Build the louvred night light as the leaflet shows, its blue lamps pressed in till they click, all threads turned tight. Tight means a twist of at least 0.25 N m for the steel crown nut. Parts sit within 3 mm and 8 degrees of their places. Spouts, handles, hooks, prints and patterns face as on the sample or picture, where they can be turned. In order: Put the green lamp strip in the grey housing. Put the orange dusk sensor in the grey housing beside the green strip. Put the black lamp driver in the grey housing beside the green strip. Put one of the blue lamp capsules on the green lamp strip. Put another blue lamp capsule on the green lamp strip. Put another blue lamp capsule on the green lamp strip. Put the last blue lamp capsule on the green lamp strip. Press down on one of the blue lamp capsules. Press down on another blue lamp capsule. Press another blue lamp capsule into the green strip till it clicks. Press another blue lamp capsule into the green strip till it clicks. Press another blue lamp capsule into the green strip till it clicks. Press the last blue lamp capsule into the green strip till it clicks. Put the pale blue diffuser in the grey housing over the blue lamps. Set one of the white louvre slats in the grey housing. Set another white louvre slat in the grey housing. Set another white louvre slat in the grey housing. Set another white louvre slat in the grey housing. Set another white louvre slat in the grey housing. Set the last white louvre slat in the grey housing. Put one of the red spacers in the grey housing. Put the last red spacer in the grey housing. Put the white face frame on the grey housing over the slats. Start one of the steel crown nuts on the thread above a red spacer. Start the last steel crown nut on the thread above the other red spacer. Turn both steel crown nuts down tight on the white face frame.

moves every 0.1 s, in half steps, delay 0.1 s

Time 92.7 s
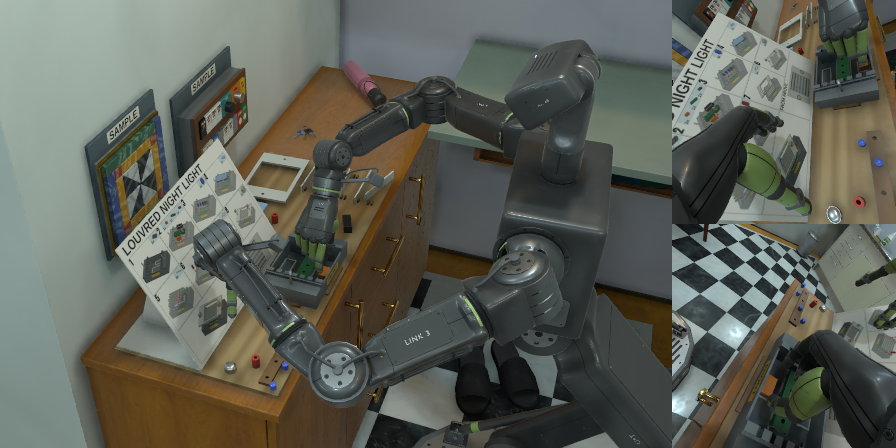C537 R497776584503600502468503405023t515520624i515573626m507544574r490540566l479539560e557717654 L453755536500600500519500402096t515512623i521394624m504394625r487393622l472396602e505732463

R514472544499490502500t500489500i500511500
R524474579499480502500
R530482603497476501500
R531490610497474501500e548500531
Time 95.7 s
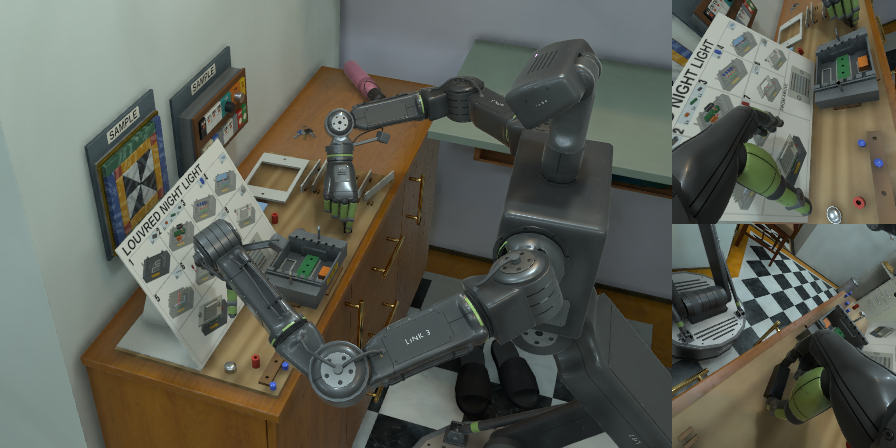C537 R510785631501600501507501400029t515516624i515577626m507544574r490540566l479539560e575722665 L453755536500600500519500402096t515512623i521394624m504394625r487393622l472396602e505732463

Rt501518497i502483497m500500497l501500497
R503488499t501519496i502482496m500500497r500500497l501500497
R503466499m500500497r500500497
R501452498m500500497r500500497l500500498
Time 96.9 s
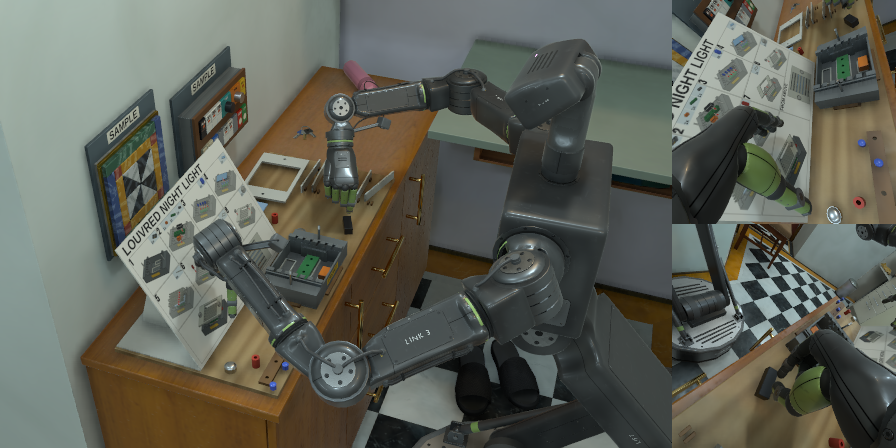C537 R510775631501600501507501400002t516534623i516560624m507543569r491540562l479539556e576718666 L453755536500600500519500402096t515512623i521394624m504394625r487393622l472396602e505732463

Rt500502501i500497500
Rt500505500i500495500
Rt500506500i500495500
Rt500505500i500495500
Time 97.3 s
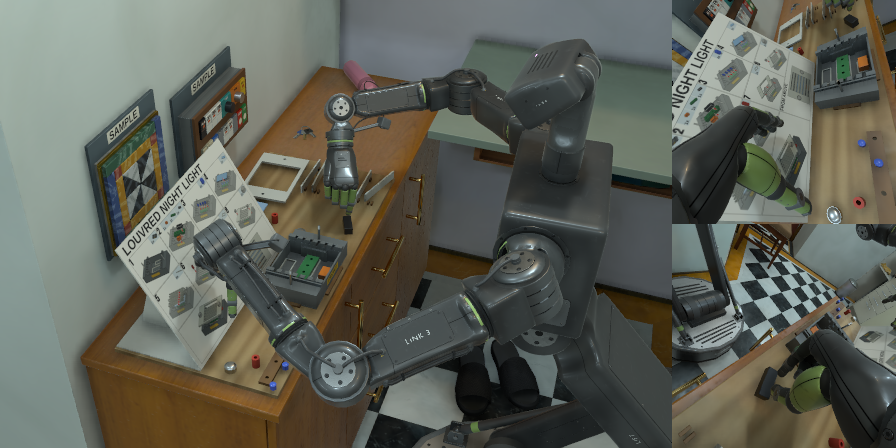C537 R510775631501600501507501400002t515534624i516560625m507544574r491541566l479539560e576718666 L453755537500600500519500402096t515512623i521394624m504394625r487393622l472396602e505732463

Rt500504500i501495500
Rt500504500i501495500
R501500496t500488500i499511500
R503504493500496500500t500475500i499525500
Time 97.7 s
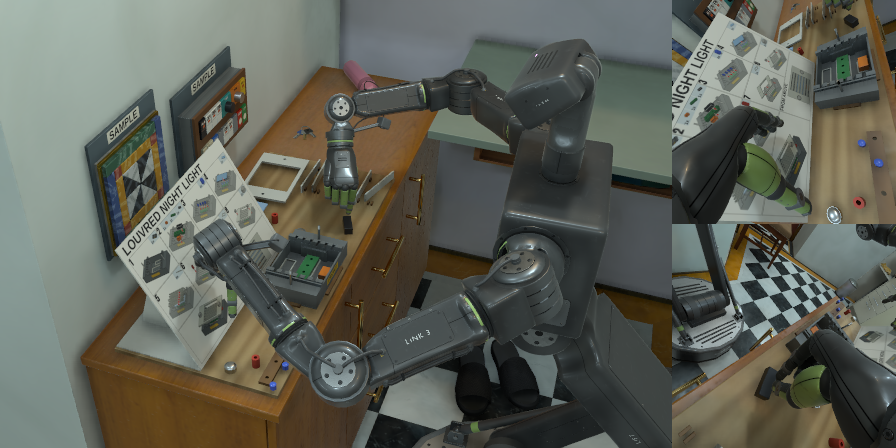C537 R510775631501600501507501400000t515539624i516555626m507544574r491541566l479539560e576718666 L453755536500600500519500402096t515512623i521394624m504394625r487393622l472396602e505732463

R504506491t500471500i499529500
R503504493
R501500496499498502500
hold
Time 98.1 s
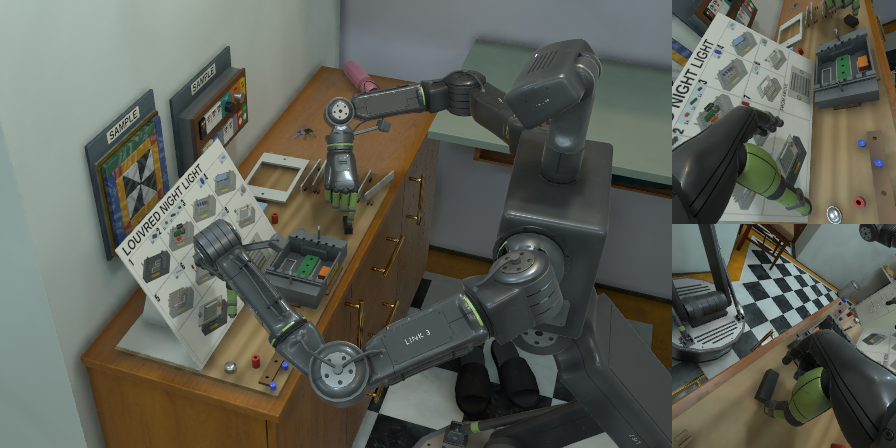C537 R510777630501600501509501400038t515511625i515584626m507544574r491541566l479539560e575719665 L453755536500600500519500402096t515512623i521394624m504394625r487393622l472396602e505732463

R501496498500500500500
hold
hold
R503518499
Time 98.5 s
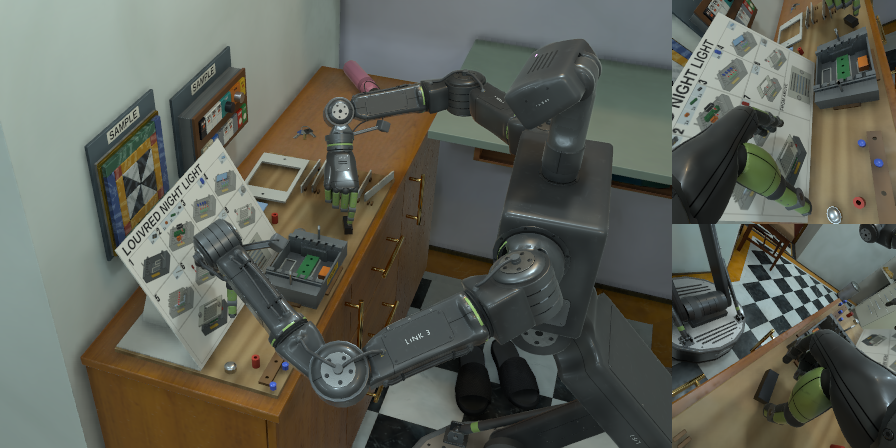C537 R510777630501600501510501400040t515509625i515585626m507544574r491541566l479539560e575719665 L453755536500600500519500402096t515512623i521394624m504394625r487393622l472396602e505732463

R503536499
R503542499
R502534501
R502520501
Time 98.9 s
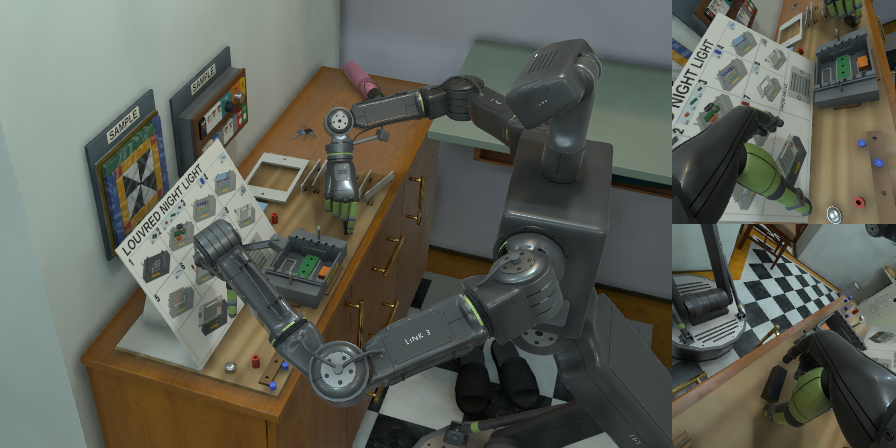C537 R510784629501600501510500400040t515509625i515585626m507544574r491541566l479539560e575721665 L453755536500600500519500402096t515512623i521394624m504394625r487393622l472396602e505732463

hold
hold
Rt500505500i500497500
hold
Ri500497500
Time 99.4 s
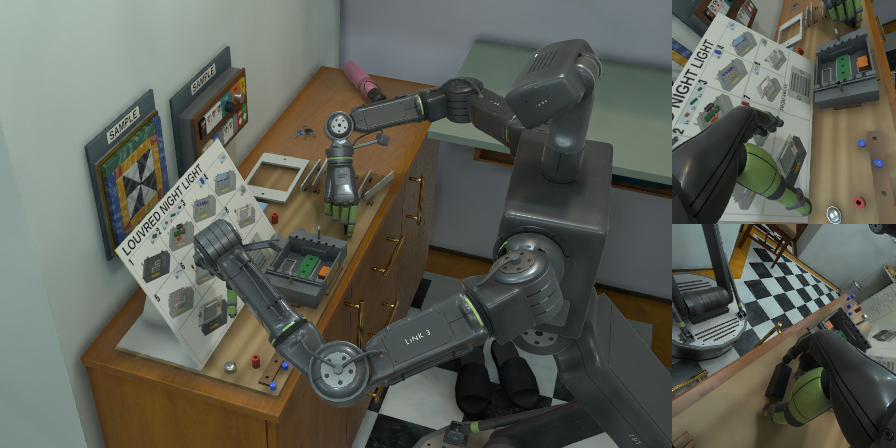C537 R510786630501600501510501400039t515510625i515584626m507544574r491541566l479539560e575723664 L453755536500600500519500402096t515512623i521394624m504394625r487393622l472396602e505732463

Rt500503500i500496500
Rt500503500
Rt500503500i500495500
Rt500503500i500495500
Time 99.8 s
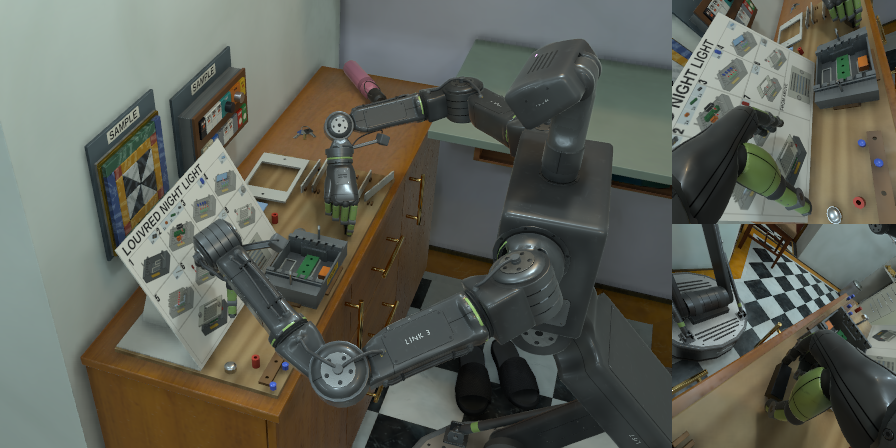C537 R510785630501600501510501400032t515515625i515580626m507544574r491541566l479539560e575723664 L453755536500600500519500402096t515512623i521394624m504394625r487393622l472396602e505732463

Rt500504500i500494500
Rt500500499i500498500
Rt501507499i501492499m500500499r499500499l500500499
Rt501514498i501486497m500500497r499500497l500500497
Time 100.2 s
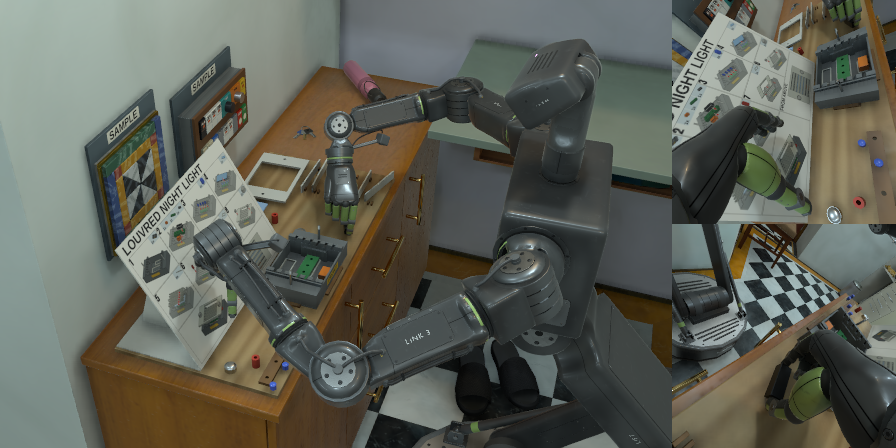C537 R510785630501600501510501400029t515516625i515576626m507544574r491541566l479539560e575723664 L453755536500600500519500402096t515512623i521394624m504394625r487393622l472396602e505732463

Rt502518497i502482496l501500497
R501494498t501518497m500500497r500500497
R501474498t501520496i502482496m500500497r500500497l501501497
R501454498m500500497
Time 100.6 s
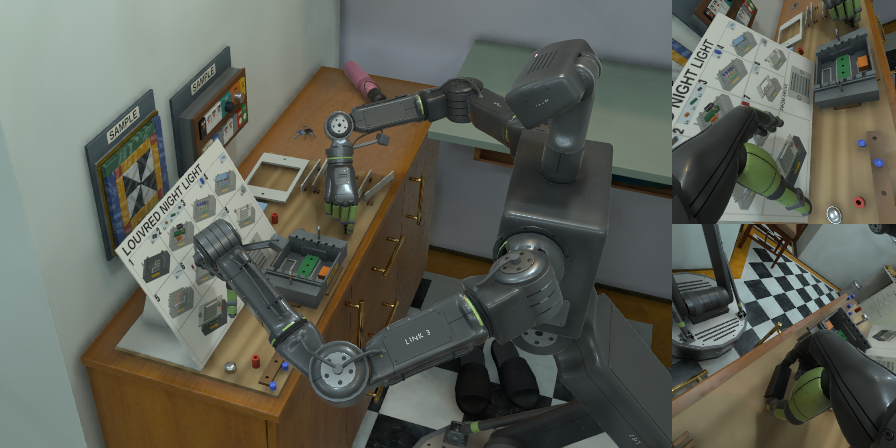C537 R510785630501600501510501400027t515517624i516574626m507544571r490540562l479539557e575722664 L453755537500600500519500402096t515512623i521394624m504394625r487393622l472396602e505732463

R503450499m500500497r500500497
R503458499t502518497m500500497r500501497l500500498e501482503
R501474498e496484500
R501490498m500500497r500501497l500501498
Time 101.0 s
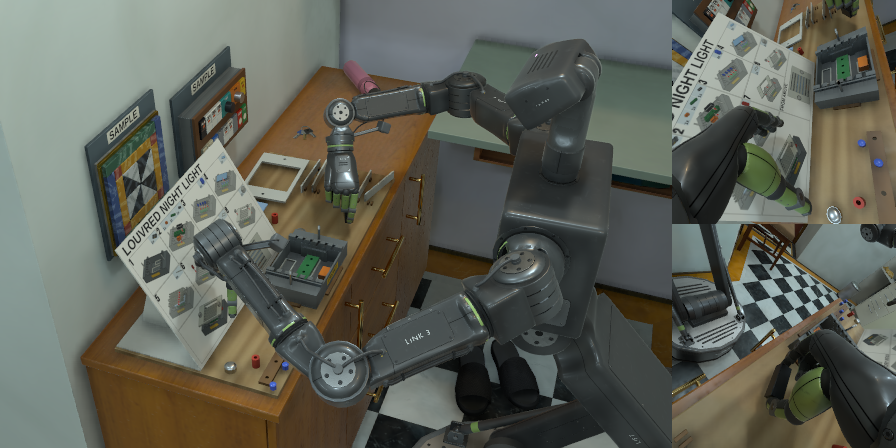C537 R510776630500600501510501400027t515517624i515574625m507544567r490541559l479540554e575718665 L453755537500600500519500402096t515512623i521394624m504394625r487393622l472396602e505732463

hold
Rt501519496m500500497r500501498l500501498
R499496497
R484492492500504500500
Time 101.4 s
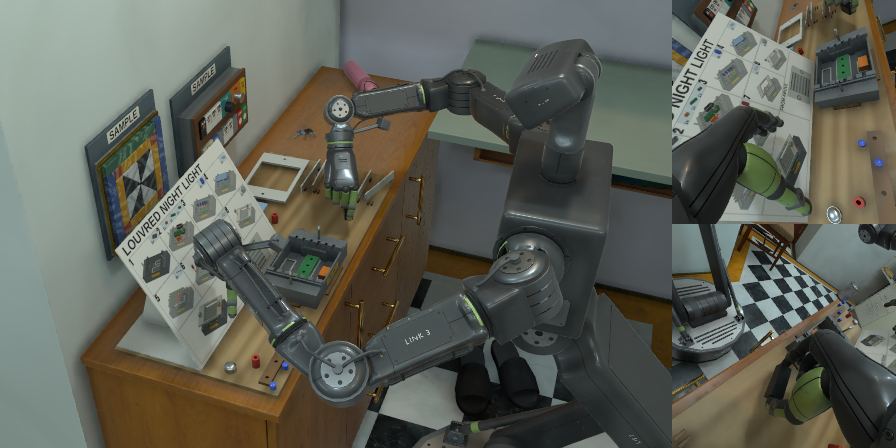C537 R510775630501600501510501400027t515517624i515574625m507544564r490542557l478541552e575718665 L453755536500600500519500402096t515512623i521394624m504394625r487393622l472396602e505732463

R466484483500510500500
R442478472500514500500
R427472462500518500500
R426474447500522500500
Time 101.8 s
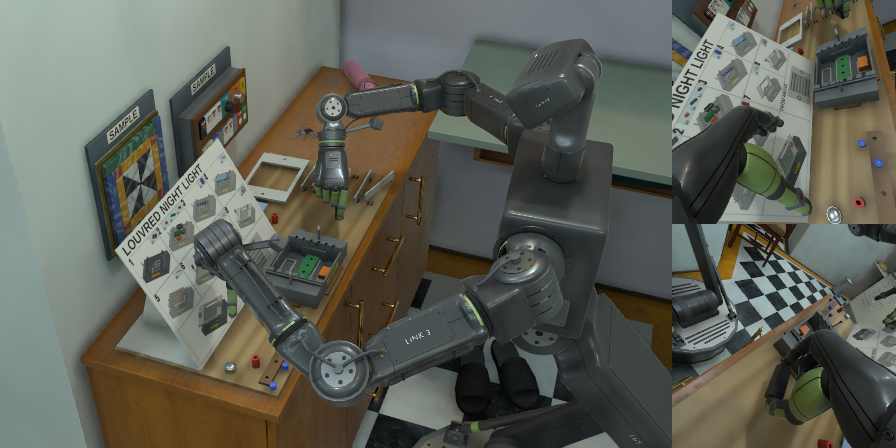C537 R503773627501600500503500400027t515517624i515574625m507544563r490542556l478541551e570718663 L453755537500600500519500402096t515512623i521394624m504394625r487393622l472396602e505732463

R432478436500524500500
R443486425500524500500e451492465
R452490416500522500500e458492465
R461496411500522500500e461494466
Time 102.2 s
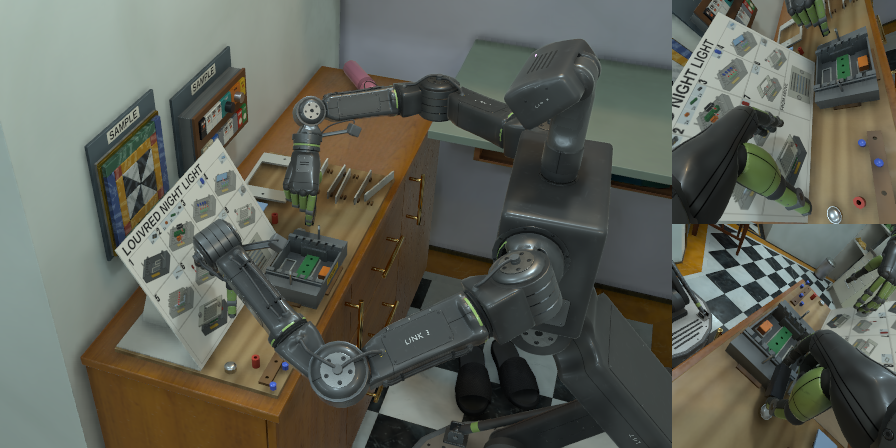C537 R487769614502600500487500401027t515517624i515574625m507544563r490542556l478541551e558717655 L452755536500600500519500402096t515512623i521394624m504394625r487393622l472396602e505732463

R463500411499522502500
R466512425499520502500
R472520443499516502500
R484540468500510500500
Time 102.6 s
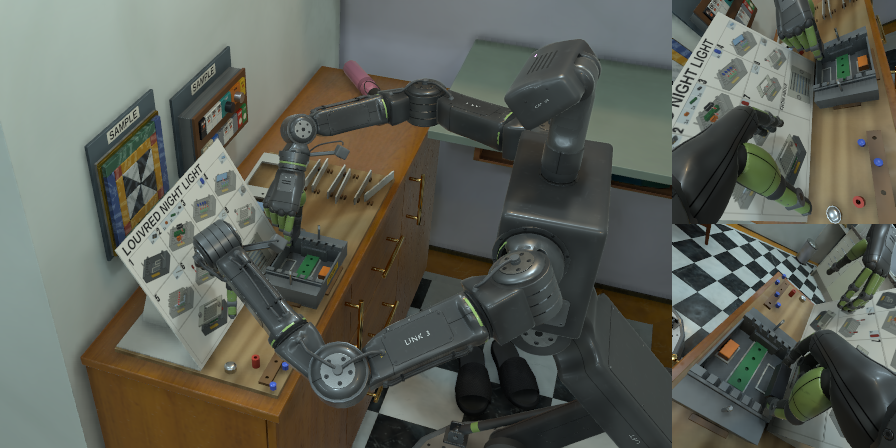C537 R478770596502600500471500404027t515517624i515574625m507544563r490542556l478541551e550716648 L453755536500600500519500402096t515512623i521394624m504394625r487393622l472396602e505732463

R495550490
R503548499
R504536501e500516496
R502520501
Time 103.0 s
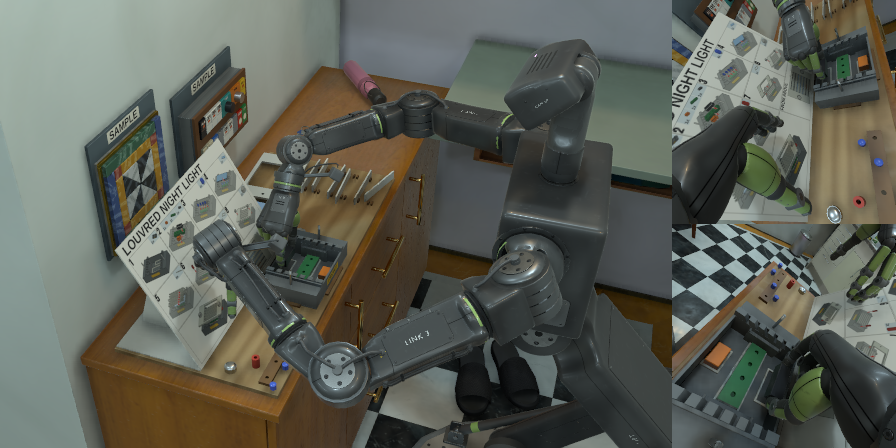C537 R476779592502600500467501406027t515517624i515574625m507544563r490542556l478541551e548721644 L452755536500600500519500402096t515512623i521394624m504394625r487393622l472396602e505732463

hold
hold
hold
R504502501
R504508501500502500500
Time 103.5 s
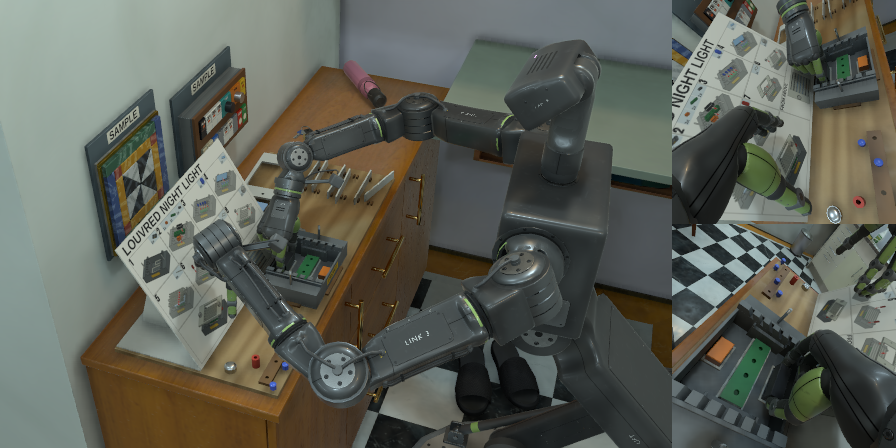C537 R476782592502600500467501406027t515517624i515574625m507544563r490542556l478541551e548722644 L453755536500600500519500402096t515512623i521394624m504394625r487393622l472396602e505732463

R502510501
R503508499
R503504499499500502500
hold
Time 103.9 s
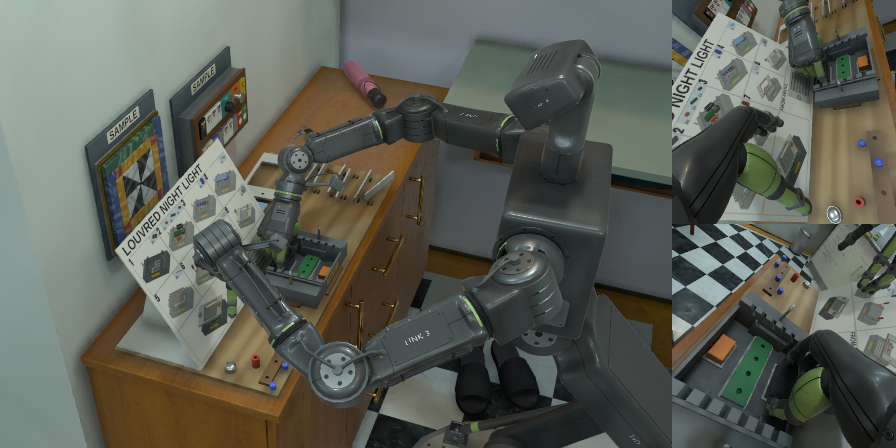C537 R476784592502600500466501406027t515517624i515574625m507544563r490542556l478541551e548723644 L453755536500600500519500402096t515512623i521394624m504394625r487393622l472396602e505732463

hold
hold
Li499500500m500507500r500502500
Li497500500m500533494r500520501l501508504
Li495500500m501556473r501552487l503537506
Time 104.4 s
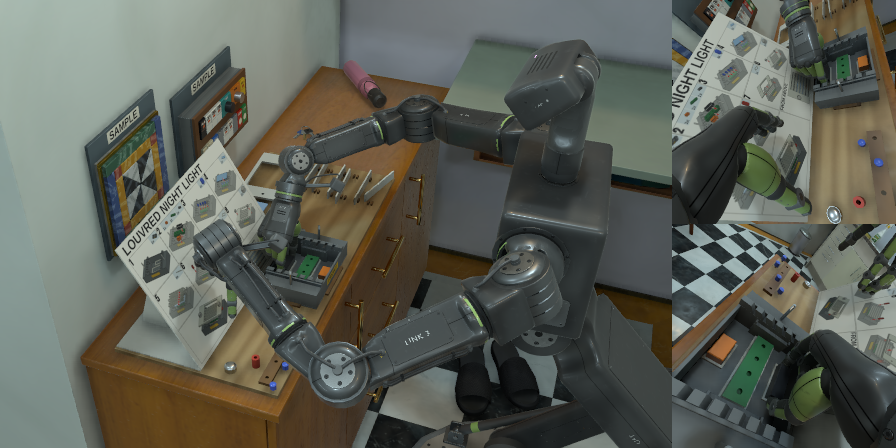C537 R476785592501600500466500406027t515517624i515574625m507544563r490542556l478541551e548724644 L453755536500600500519500402096t515512623i521394624m504398625r487395622l472396602e505732463

Li495500500m502551457r502563457l507561486
Lm502528460r502543447l506554460
Lm501508478r502515460l505528455
Lm501503491r501501486l501504473
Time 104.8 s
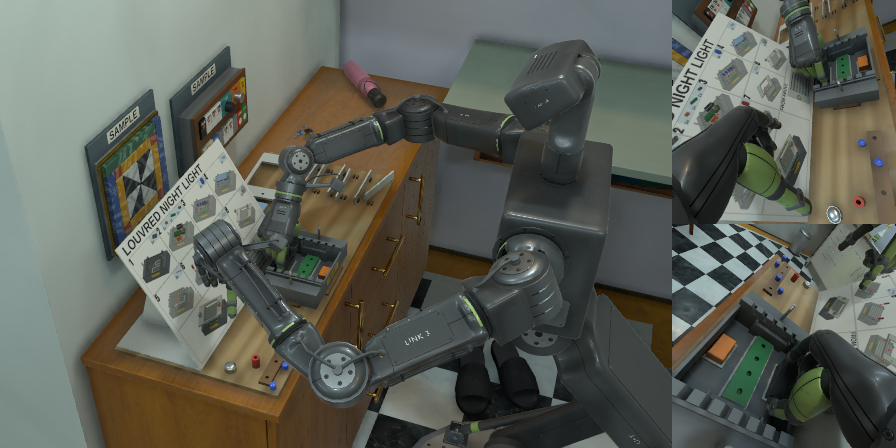C537 R476785592501600500466500406027t515517624i515574625m507544563r490542556l478541551e548724644 L453755536500600500519500402072t515512623i516395624m506455585r489459584l478457590e505732463

Lm500501494r500500498l500500491
Rt501517497i502483496m500501500r500501500l500501500 Lt500499501i500502501m500500496r500499497l500499495
Rt500508499i501492499 L510504502500494500500t500488502i500517502
Rt500499500i500501500m500499500r500499500l500499500 L524516505500488500500
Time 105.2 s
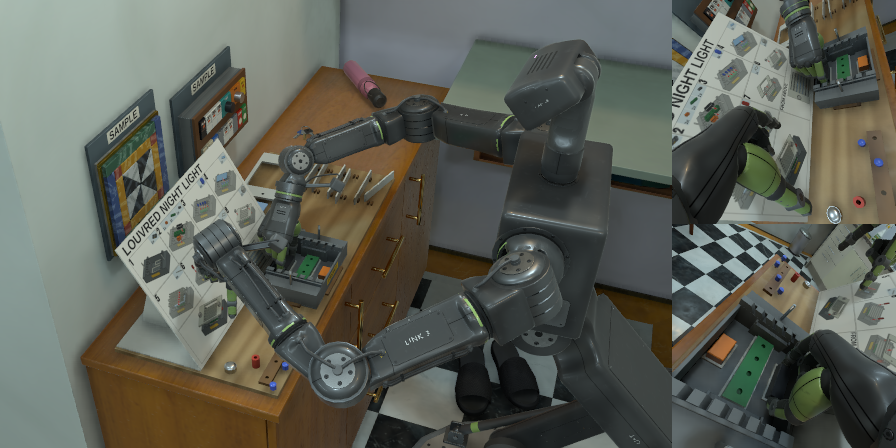C537 R476785592501600500466500406027t515517624i515574625m507544563r490542556l478541551e548724644 L453755536500600500519500402071t515512623i515395624m506457575r490460569l479461562e505732463

Rt500498500i500502500m500499500r500499500l500499500 L540530508500478500500t500486501i500513500
Rt500496500i500504500 L553540511500468500500t500492500i500509499
Rt500495500i500507500m500500503r500499502l501500501 L562546512500464500500i500511500
Ri500506500m500500506r500499503l501499503 L563548513500462500500t500497498i500512500
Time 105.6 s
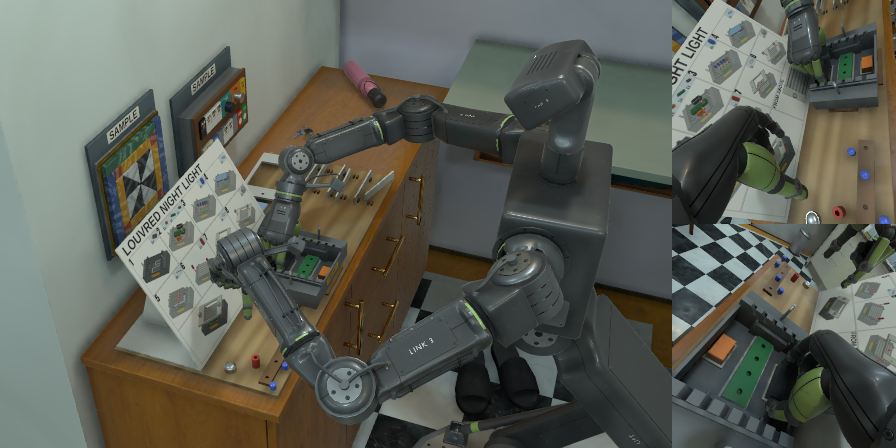C537 R476785592501600500466500406031t515514624i515577626m507544563r490542556l478541551e548724644 L460761538500600500534500406046t515496626i515413625m506456574r490459566l479461560e509737458

R502486501t500499500i500503500m500500506r500499507l501498506 L559546514502464501500t500491499i500512500
R502466501m500500506 L555542514502466501500t500489500i500512500
R501450503m500500505r500500504 L545532511500474500500t500488500i500505500
R504444506500502500500m499500504r500500502l500500502 L533522508500482500500t500489500i500505500
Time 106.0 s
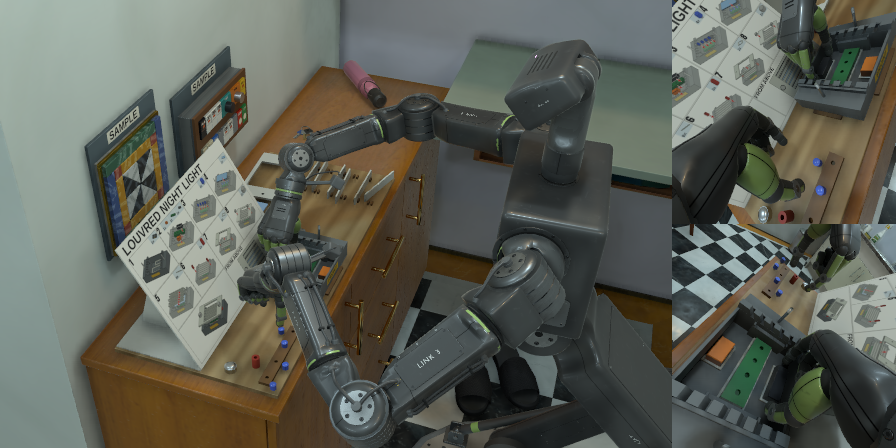C537 R476782592501600500466500406037t515511624i515582626m507544570r490540562l479539556e548722644 L472772541500600501557501418031t515489624i515428625m506456574r490459566l479461560e514744453

R511448528500508500500r500500502e515468523 L519512505500488500500t500490500i500503500
R519458563500516500500r500500502l500500502 L508504501i500501500
R527464589500522500500m500500501 Lt500491498i501512497m500500499r500500499l500500499
R530470601500526500500 Lt500496500i500501500m500501500r500501500l501500500
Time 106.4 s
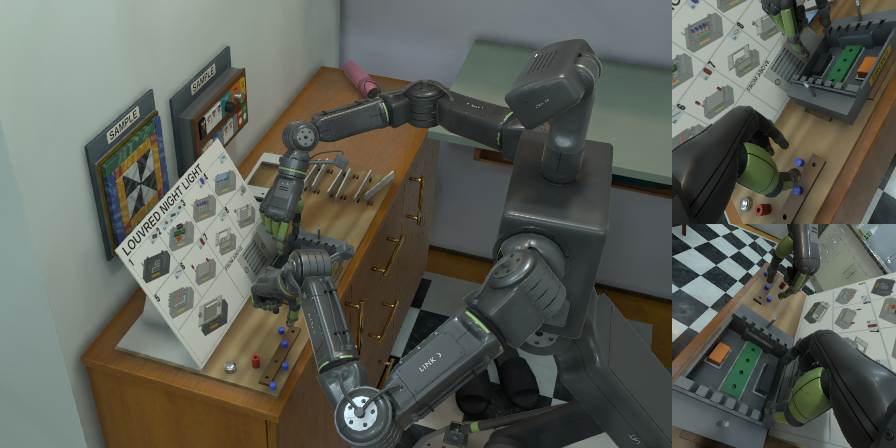C537 R478771598501600500461500408036t515511624i515582626m506543573r490540565l478539558e552716650 L476775542500600501565501424017t515477624i515433626m506456574r490459566l479461560e516746453

R531470606500528500500e564478552 Lt500490498i501511497m500500499r500500499l500500499
R531470606500528500500 Lt502478493i503520492m500500497r500500497l500500497e497500501
R532468604500528500500 Lt499501501i499496501m500499500r500500501l500501500
R530466603502526501500 Lt499508502m500500501r500500501l500500501
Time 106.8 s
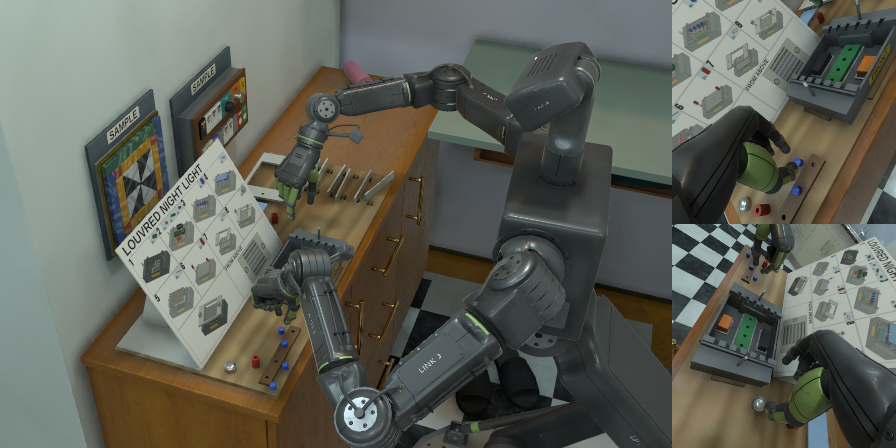C537 R485764623501600499441500419036t515511624i515582626m506543574r490540566l478539559e570711663 L476775542500600500565500424000t516461621i517449621m506456572r490460564l478461558e516746453

R529476599503526499500 Lr500500502
R527474593503524499500 Lt500505501
R521476574500520500500
R515482551500514500500
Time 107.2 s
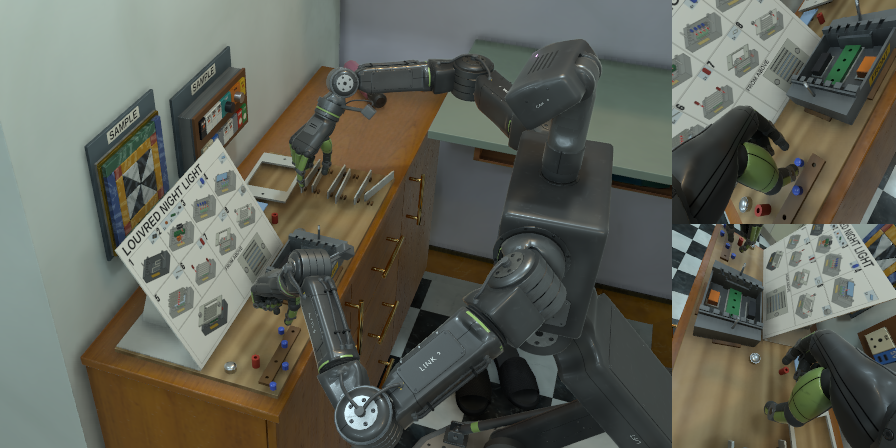C537 R490760642501600500428501430036t515511624i515582626m506543574r490540566l478539559e579710667 L476775542500600500565500424011t515472624i515435625m506456574r490460566l478461559e516746453

R508490529
hold
hold
R501498496500502500500
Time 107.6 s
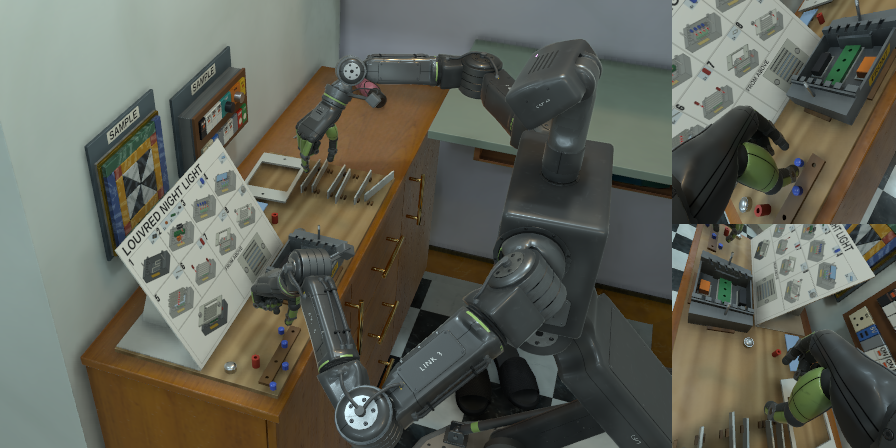C537 R492757649501600500424500435036t515511624i515582626m506543574r490540566l478539559e582709669 L476775542500600500565500424012t515473624i515435625m506456574r490460566l478461559e516746453

L503498499
hold
hold
L503498499
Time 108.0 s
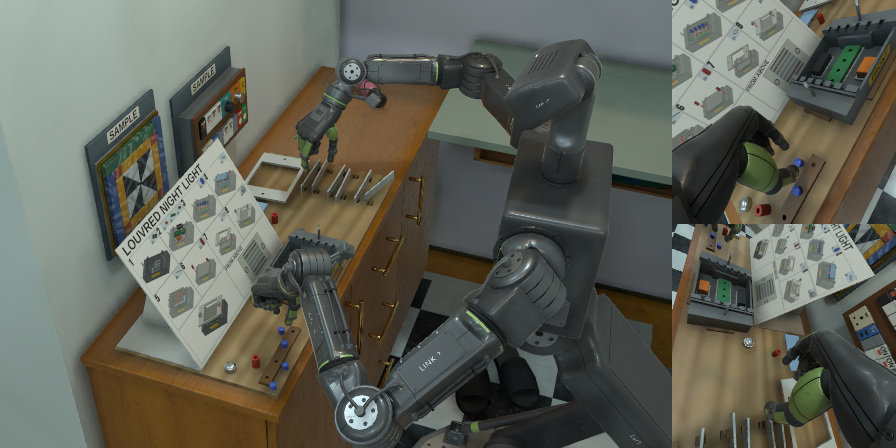C537 R492757649501600500423500436036t515511624i515582626m506543574r490540566l478539559e583709669 L477775542500600500565500424012t515473624i515435625m506456574r490460566l478461559e516746453

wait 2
L501500498
L500508496
L500518496
L500526496
L499530497
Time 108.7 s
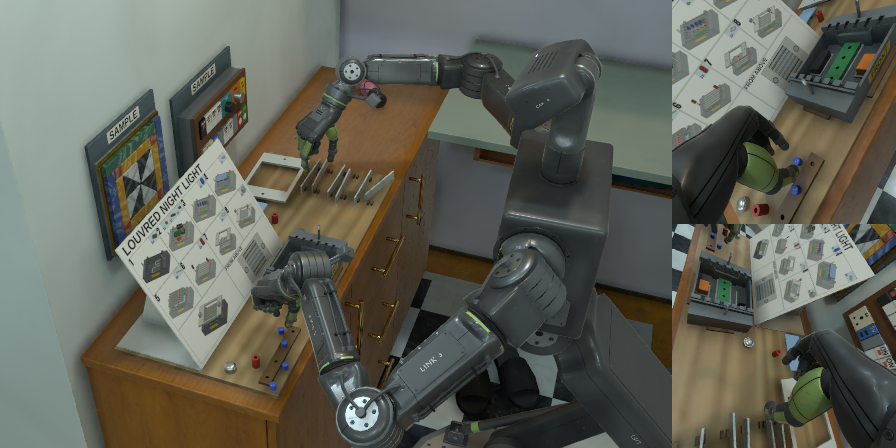C537 R492757649501600500423500436036t515511624i515582626m506543574r490540566l478539559e583709669 L476777541500600500565500424012t515473624i515435625m506456574r490460566l478461559e517747452

L501528498
L503522499
hold
L501502498
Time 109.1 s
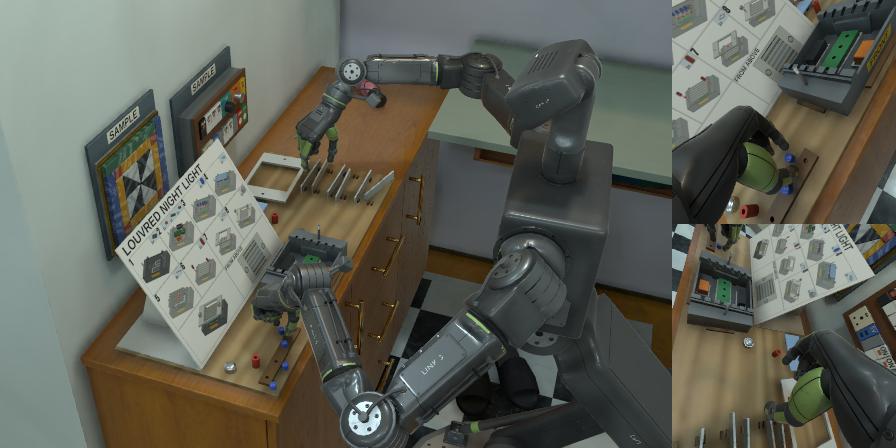C537 R492757649501600500423500436036t515511624i515582626m506543574r490540566l478539559e583709669 L476783541500600500565500424012t515473624i515435625m506456574r490460566l478461559e518749452

Lt500495500i500505500
hold
Lt500494500i501506500
Lt500495500i501506500
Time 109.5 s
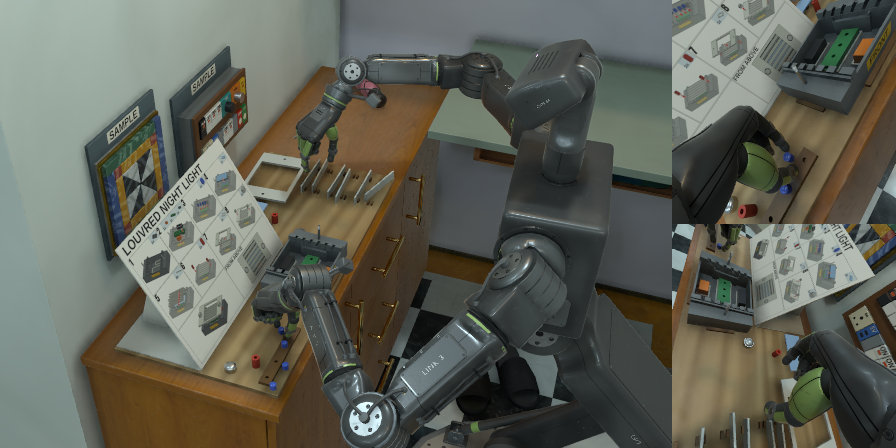C537 R492757649501600500423500436036t515511624i515582626m506543574r490540566l478539559e583709669 L476784541500600500565500424008t515470625i515438626m506456574r490460566l478461559e518750452

Lt500495500i501505500
Lt500494500i500506500
Lt500497499i500502499
Lt501492497i501507497m500500499r500500499l501500499
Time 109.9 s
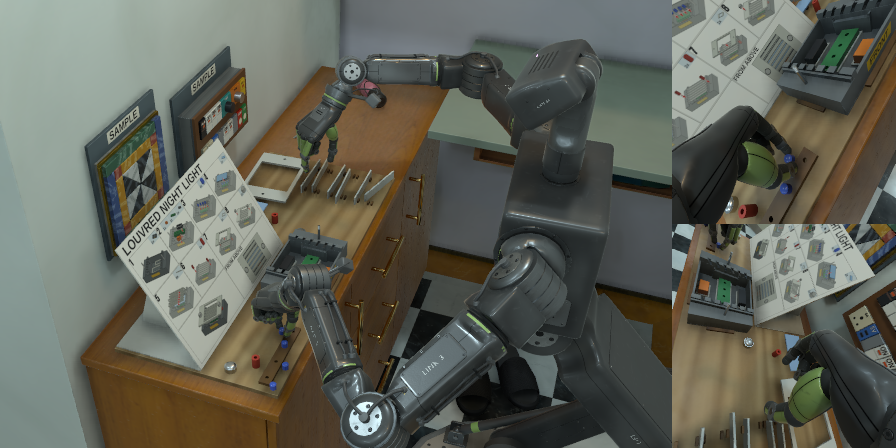C537 R492757649501600500423500436036t515511624i515582626m506543574r490540566l478539559e583709669 L476783541500600500565500424003t515468625i516443626m506456574r490460566l478461559e518749452

Lt501488496i502511496m500500497r500500497l501500497
Lt501485495i502513495
L503496499m500500497r500500497
L501478498m500500497r500500497l501500498
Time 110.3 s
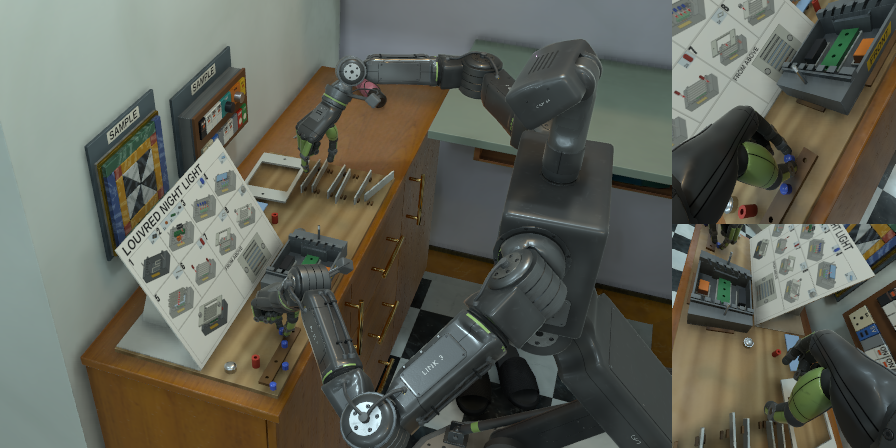C537 R492757649501600500423500436036t515511624i515582626m506543574r490540566l478539559e583709669 L476784541500600500565500424001t515467624i516444625m506456572r490460564l479461557e518750452

L501456498t502488496i502511496m500500497l501499498
L501450498t502493498i501507498m500500497r500500497l500500498
L503458499t502494499i501506498m500500497r500500497l500500498
L503476499m500500497r500499498l500499498
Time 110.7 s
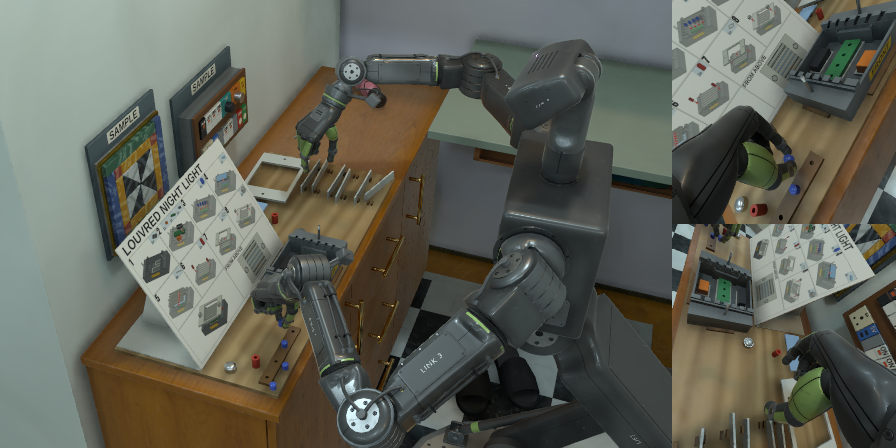C537 R492757649501600500423500436036t515511624i515582626m506543574r490540566l478539559e583709669 L476777541500600500565500424001t514466624i516444625m506456568r490460561l479460555e517747452

L501490498l500499499
Lr499498500
L501498498
L504496501
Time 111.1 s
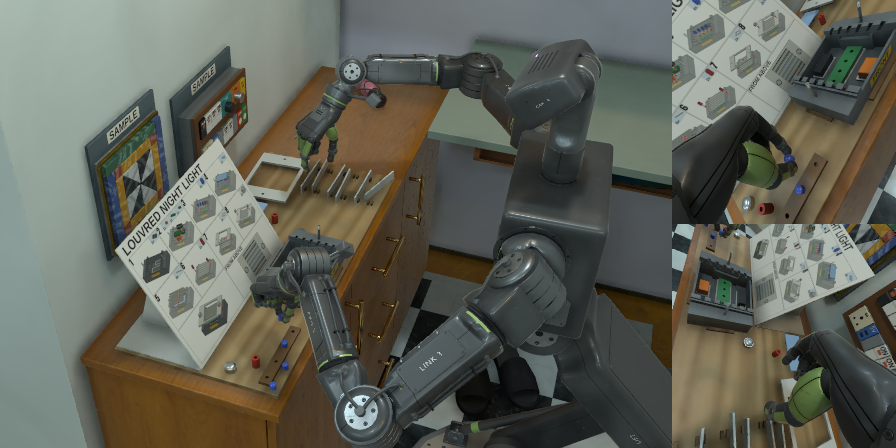C537 R492757649501600500423500436036t515511624i515582626m506543574r490540566l478539559e583709669 L476774541500600500565500424002t515467625i516444625m506456566r490459559l479459553e516746453

L513488516500496500500
L524476533500488500500
L537466555500482500500
L545460573502476501500
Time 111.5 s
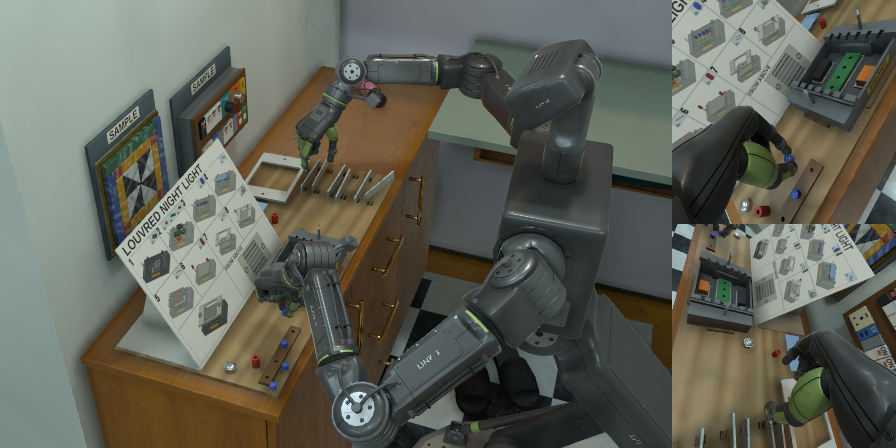C537 R492757649501600500423500436036t515511624i515582626m506543574r490540566l478539559e583709669 L479772545500600500568500427002t515467625i516444625m506456565r490458559l479459553e514747456

L544466587502474501500
L537476595502474501500t501492498i501507498
L529488599502474501500t501493498i501506498r500500499e483500620
L522500600502474501500e493498617
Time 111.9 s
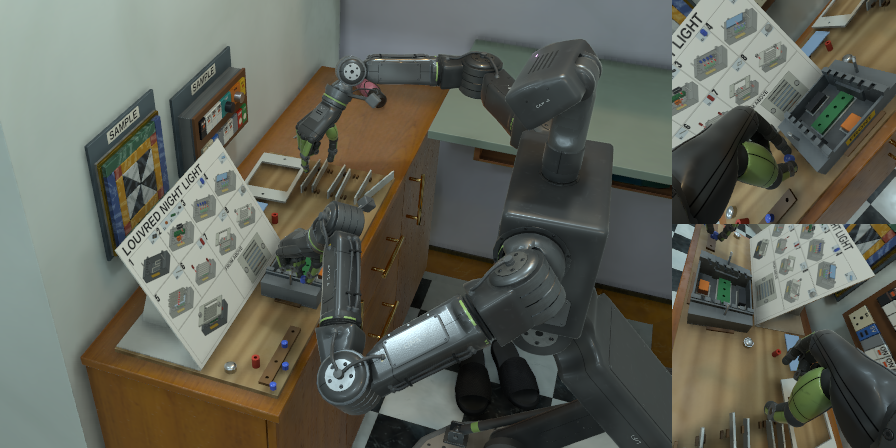C537 R492757649501600500423500436036t515511624i515582626m506543574r490540566l478539559e583709669 L487765563500600502580501440002t515467625i516444626m506456565r490458559l479459553e508748477

L513512601502474501500e502498614
L504520598502474501500
L497526587502476501500t501493498i501507498
L494528573502480501500t501492497i501508497
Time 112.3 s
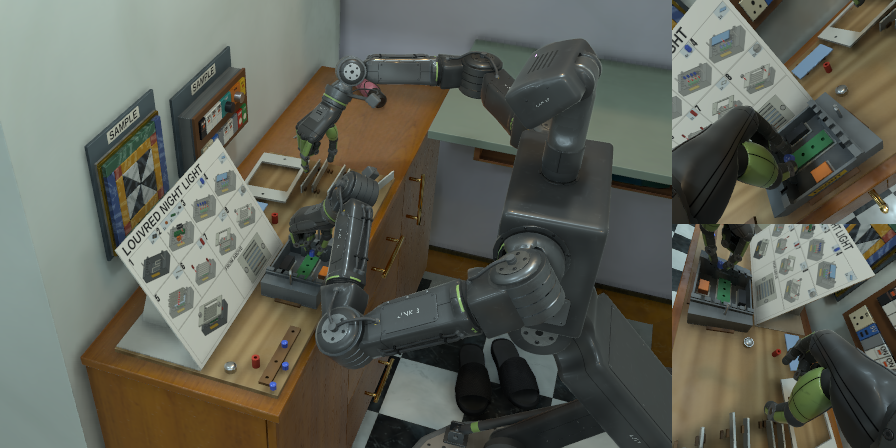C537 R492758649501600500423500436036t515511624i515582626m506543574r490540566l478539559e583709669 L490768587499600502591501459001t515466625i516443626m506456565r490458558l479459553e510748506

L497532544502488501500t501490497i501510497m500499499r500499499l500499499
L498534516t502489497i502511496m500499498r500499498
L500530500t502490498i502510497l500499498
R501496496 L501520496t501494499i501506498l500500499
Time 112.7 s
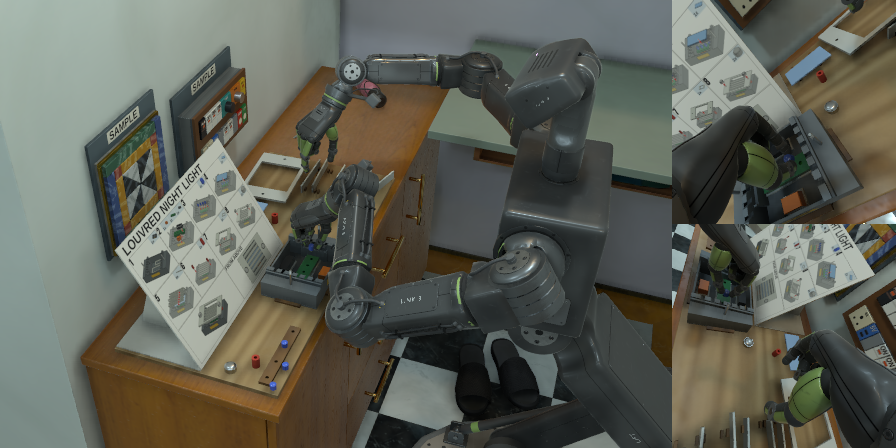C537 R492758649501600500423500436036t515511624i515582626m506543574r490540566l478539559e583709669 L489775596499600503594502466001t515466624i516444626m506455565r490458558l478459552e512749512

L501510496m500500501r500500501l501500500
L501502498l501501501
Lm500501502l501501502
hold
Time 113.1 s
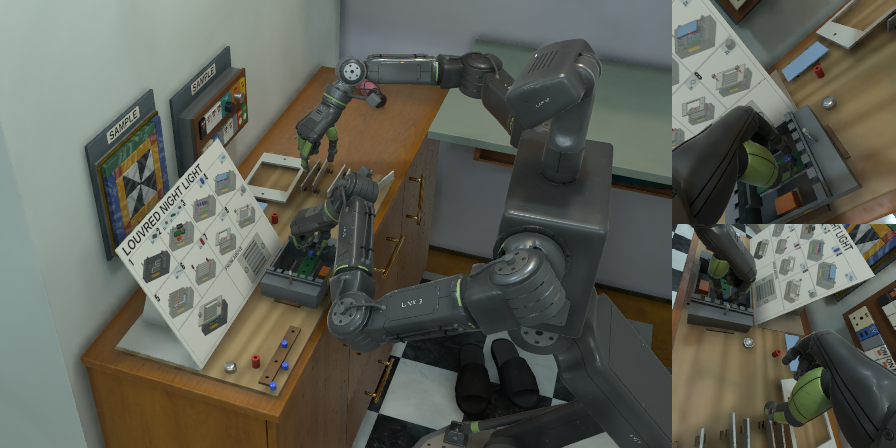C537 R492757649501600500423500436036t515511624i515582626m506543574r490540566l478539559e583709669 L489778596499600503594502466002t515466625i516443626m507455565r490458558l479459552e513751511

hold
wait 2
L500496496
hold
hold
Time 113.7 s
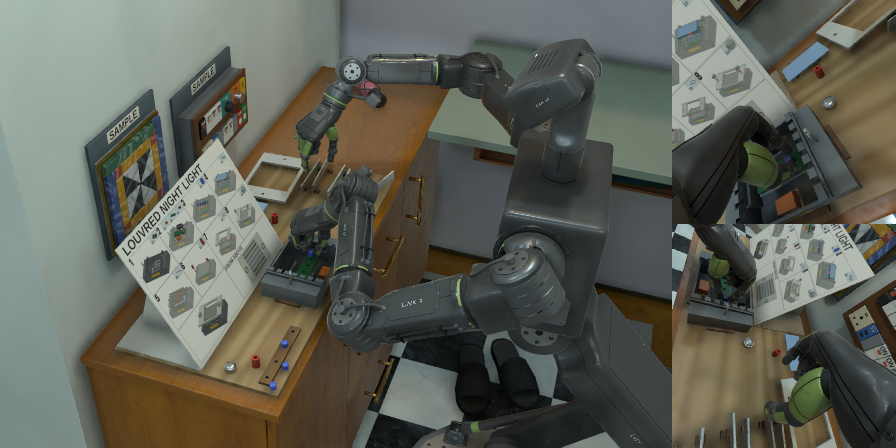C537 R492757649501600500423500436036t515511624i515582626m506543574r490540566l478539559e583709669 L489777596499600503594502466001t515466625i516443626m507456566r490458558l479459553e513751511

hold
L503500497501498503500
L503500497502498505500
L503506497
L501510498
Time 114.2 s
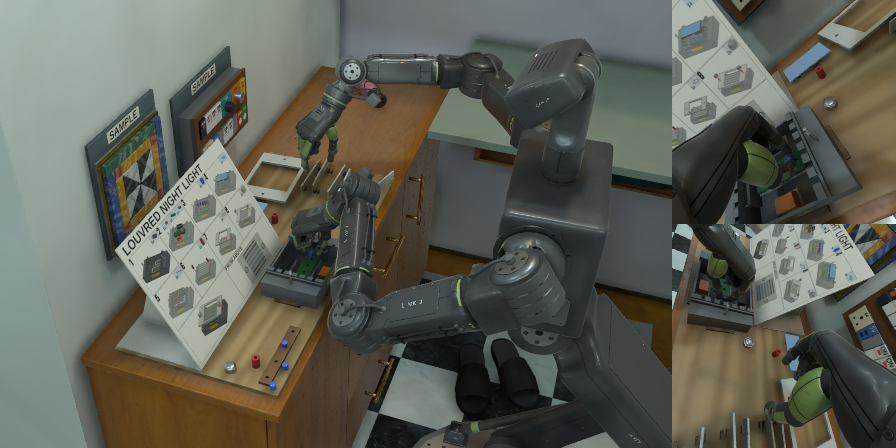C537 R492757649501600500423500436036t515511624i515582626m506543574r490540566l478539559e583709669 L489778595497600504594504467001t515466625i516443626m507456566r490458558l479459553e513751510

L501510498
L501508498
hold
L501504496t501492498i501508498
